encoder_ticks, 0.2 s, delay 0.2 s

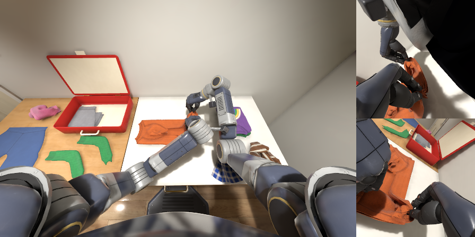R joints -1 44 -2 63 37 -96 -70, 563 -83 867, 0 0 -100, 17 99 0, 0, tips 15 41 125, 23 52 126, 4 48 125, -13 47 121, -27 49 109. L joints -32 27 -27 93 -21 -95 52, 427 -92 871, 4 0 -100, -100 0 -4, 0, tips 14 -38 125, 22 -51 126, 5 -52 126, -13 -47 122, -28 -49 110. Torso joints 579. Base. Head 0 54. Camera 107 -1 1430, 58 0 -81, 0 -100 0
2040,2548,2030,2765,2474,954,1247,0,15,41,125,23,52,126,4,48,125,-13,47,121,-27,49,109,1684,2350,1746,3108,1807,972,2644,0,14,-38,125,22,-51,126,5,-52,126,-13,-47,122,-28,-49,110,579,0,0,2048,2049,2667

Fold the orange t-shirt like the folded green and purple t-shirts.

1994,2578,2022,2761,2471,962,1304,0,21,80,103,18,28,114,6,37,119,-13,47,121,-27,49,109,1732,2319,1759,3208,1810,931,2568,0,20,-77,104,18,-28,115,5,-41,120,-12,-47,121,-28,-49,109,579,0,0,2048,2050,2667
